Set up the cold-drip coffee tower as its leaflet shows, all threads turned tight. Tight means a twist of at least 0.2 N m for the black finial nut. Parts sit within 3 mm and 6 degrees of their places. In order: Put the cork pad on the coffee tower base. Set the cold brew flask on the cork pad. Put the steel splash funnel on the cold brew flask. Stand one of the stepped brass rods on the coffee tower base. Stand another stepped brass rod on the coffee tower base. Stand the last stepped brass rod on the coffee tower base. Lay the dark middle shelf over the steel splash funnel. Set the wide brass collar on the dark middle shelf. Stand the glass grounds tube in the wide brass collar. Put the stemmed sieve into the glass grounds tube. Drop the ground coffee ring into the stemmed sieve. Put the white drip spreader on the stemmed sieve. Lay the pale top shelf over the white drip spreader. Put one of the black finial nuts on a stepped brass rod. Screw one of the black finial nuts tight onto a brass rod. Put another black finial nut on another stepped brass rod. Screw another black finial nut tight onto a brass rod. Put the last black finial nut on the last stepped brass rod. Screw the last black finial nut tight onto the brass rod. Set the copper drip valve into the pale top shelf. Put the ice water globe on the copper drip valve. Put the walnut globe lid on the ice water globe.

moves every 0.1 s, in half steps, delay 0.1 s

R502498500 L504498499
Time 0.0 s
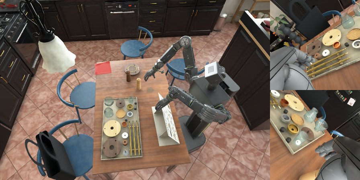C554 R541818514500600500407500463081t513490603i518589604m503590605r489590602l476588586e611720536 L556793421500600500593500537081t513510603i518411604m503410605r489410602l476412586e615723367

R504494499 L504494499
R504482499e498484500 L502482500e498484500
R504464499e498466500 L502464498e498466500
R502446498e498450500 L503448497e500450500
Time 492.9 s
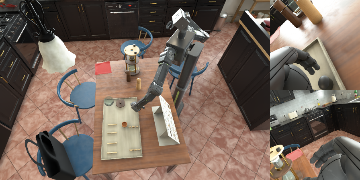C554 R597767657447550432421500562027t513520605i518559606m503559606r489560602l477561592e690775626 L502869459500600500520500402039t513486604i520435605m505435605r492467555l482467550e543762442

L502526502
L502512502
hold
hold
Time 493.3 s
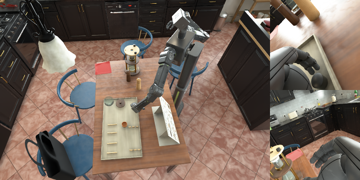C554 R597767657447550432421500562027t513520605i518559606m503559606r489560602l477561592e690774626 L502873460500600500520500402039t513486604i520435605m505435605r492467555l482467550e546770444

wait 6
Lt500494500i500504500m500505500
hold
Li500504500m500505500
Lt500496500i500504500m500505500
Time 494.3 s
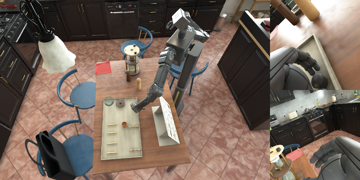C554 R597767657447550432421500562027t513520605i518559606m503559606r489560602l477561592e690774626 L502873460500600500520500402032t513482604i520438605m505438605r492467555l482467550e546770444

Lt500496500i500504500m500505500
Li500504500m500505500
Lt500496500i500504500m500505500
Lt500496500i500504500m500503500
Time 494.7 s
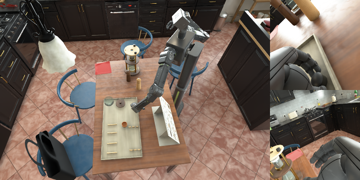C554 R597767657447550432421500562027t513520605i518559606m503559606r489560602l477561592e690774626 L502873460500600500520500402023t513478604i520442605m505444605r492467555l482467550e546770444

Lt500501500i500504501m500500499
Li499504500
Lt500496499i499500500m500503499
Lt501489498i499501499m500505499r500499498l500500499
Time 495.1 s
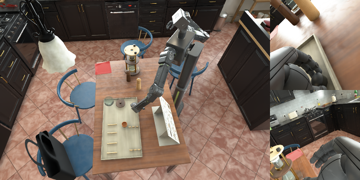C554 R597767657447550432421500562027t513520605i518559606m503559606r489560602l477561592e690774626 L502873460500600500520500402021t513479605i520446606m505444605r492467555l482467550e546770444

Lm500505499r500500497l501500498
Lt500491498i500502499
L500500502t500493498i500503499m500505498r500500498l501500498
Lr500500498l500500498
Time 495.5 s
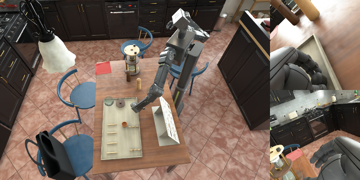C554 R597767657447550432421500562027t513520605i518559606m503559606r489560602l477561592e690774626 L502873460500600500520500402019t513476605i520445605m505445605r492466553l483467548e546770444

Lt500492498m500506498r500500498l500500498
Lr500500498l500500498
Lr500500498l500500498
Lt500491498r500500498
L500486500r500499498l500499498
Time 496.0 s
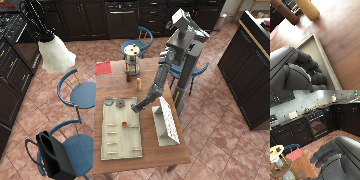C554 R597767657447550432421500562027t513520605i518559606m503559606r489560602l477561592e690774626 L502873460500600500520500402019t513477604i520445605m506445605r492466550l482467545e546770444

L500464500i499503499e508468484
L498438506508500502500e522458476
L496418520520500504500t500490498r499499499l500499499e542468476
L492410544532502508500t500489497i500504499m499507498e556490482
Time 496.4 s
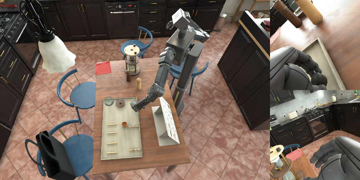C554 R597767657447550432421500562027t513520605i518559606m503559606r489560602l477561592e690774626 L502866461500600502520502402019t513477604i520446605m506445605r492466548l482466544e547766442

L486412572540502508500e562516492
L481420594544502508500t500490497r500499499e560540504
L479424606544502508500e554558516
L477428610542502508500e548568526
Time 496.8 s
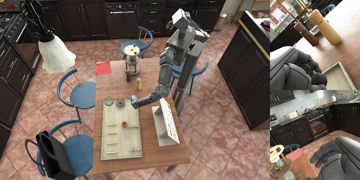C554 R598767657446550432421500562027t513520605i518559606m503559606r489560602l477561592e690775626 L500852474496597525519525405018t513476604i520446605m505445605r491465547l482465543e557766439

L477428612540502508500e536566530
L477430612540502508500e520556528
L477430614538502508500e504542524
L477430614532502506500e492528516
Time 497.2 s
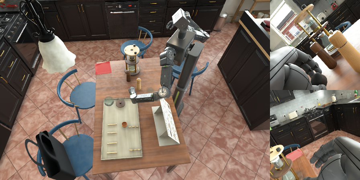C554 R598767657447550432421500562027t513520605i518559606m503559606r489560602l477561592e690774626 L496839494492588547516547413018t513477604i520446605m505445605r492464547l482465543e564776443

L477428616520502504500e478510508
L477428616510502502500
L477426616504502500500
L477426616502502500500
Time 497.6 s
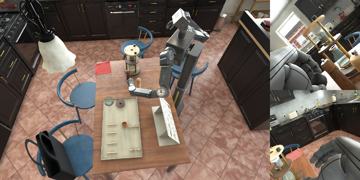C554 R597767657447550432421500562027t513520605i518559606m503559606r489560602l477561592e690774626 L492827514491582556514557419018t513477604i520446605m505446605r492464547l482465543e561779445

L477426616e426474502
L477426616502502500500e414468507
L477426616502502500500e404462513
L477426616500504500500
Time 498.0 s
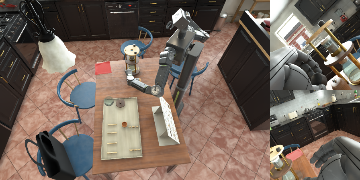C554 R597767657447550432421500562027t513520605i518559606m503559606r489560602l477561592e690774626 L488814535492582556513557419018t513477604i520446605m505446605r492464547l482465543e549775445

L477426618
L479428614492502500500
L481432606484502498500t499490498i499503500m500507497e396456551
L479434598474502496500e408482567
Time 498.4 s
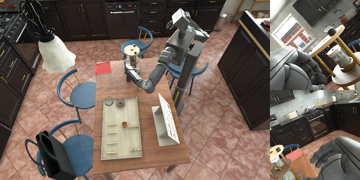C554 R597767657447550432421500562027t513520605i518559606m503559606r489560602l477561592e690774626 L484802556495584554511555417018t513477604i520446605m505445605r492464547l482465543e529767451

L477430604468502496500e415518591
L475426612464500496500
L473424618462500498500
L471424620460500498500
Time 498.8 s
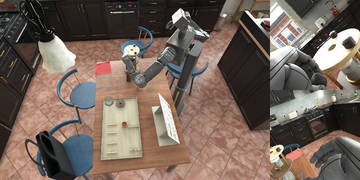C554 R597767657447550432421500562027t513520605i518559606m503559606r489560602l477561592e690774626 L481790574498593538510538408018t512477605i520446605m505446605r492464547l482465543e514767466

L473428618458500496500
L479442610456500496500e429452666
L489476584460502498500e449442628
L494510554466502500500e469448584
